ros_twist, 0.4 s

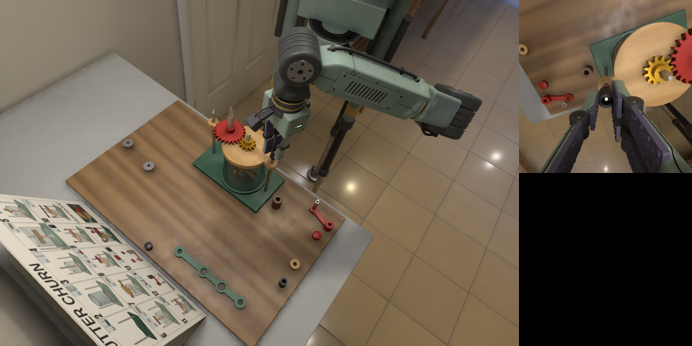R 569 -17 213, 0 0 -100, -60 -80 0, 15. Base. Camera 1025 50 807, -54 -11 -84, -36 93 11

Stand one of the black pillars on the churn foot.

twist: {linear: {x: 0.000, y: 0.000, z: -0.024}, angular: {x: 0.00, y: 0.00, z: 0.00}}
gripper: {position: 0.009}
cmd_vel: {linear: {x: 0.000, y: 0.000}, angular: {z: 0.000}}
